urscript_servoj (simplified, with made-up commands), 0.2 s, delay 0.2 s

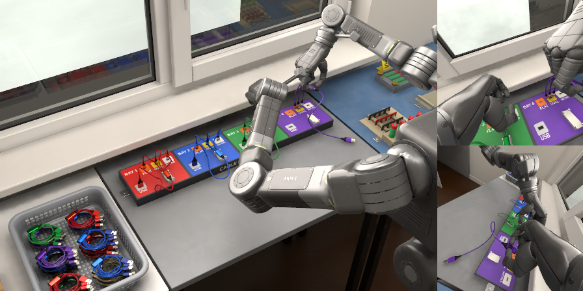R joints 78 7 -41 33 81 -98 -67, 590 -80 142, -21 -1 -98, -4 100 0, 3, tips 19 34 107, 19 58 108, 7 45 63, -10 43 56, -22 42 51. L joints 58 23 -53 84 35 -56 55, 639 43 106, 12 -41 -90, -99 1 -14, 6, tips 17 -32 106, 18 -63 108, 6 -44 74, -10 -40 66, -21 -39 60. Torso joints 243. Base. Camera -456 890 1160, 64 -39 -67, -52 -86 0
right: servoj([1.3682, 0.1184, -0.7196, 0.5791, 1.4093, -1.7111, -1.1718])
right: rq_move(248)
right: set_thumb([0.019, 0.034, 0.107])
right: set_index([0.019, 0.058, 0.108])
right: set_middle([0.007, 0.045, 0.063])
right: set_ring([-0.010, 0.043, 0.056])
right: set_little([-0.022, 0.042, 0.051])
left: servoj([1.0151, 0.4001, -0.9275, 1.4596, 0.6152, -0.9751, 0.9534])
left: rq_move(239)
left: set_thumb([0.017, -0.032, 0.106])
left: set_index([0.018, -0.063, 0.108])
left: set_middle([0.006, -0.044, 0.074])
left: set_ring([-0.010, -0.040, 0.066])
left: set_little([-0.021, -0.039, 0.060])
set_torso([0.243])
set_base([0.000, 0.000, 0.0000])

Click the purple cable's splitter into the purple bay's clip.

right: servoj([1.3671, 0.1188, -0.7196, 0.5817, 1.4092, -1.7106, -1.1702])
right: rq_move(255)
right: set_thumb([0.019, 0.041, 0.103])
right: set_index([0.020, 0.050, 0.103])
right: set_little([-0.021, 0.041, 0.052])
left: rq_move(238)
left: set_ring([-0.010, -0.040, 0.065])
set_base([0.000, 0.000, -0.0001])
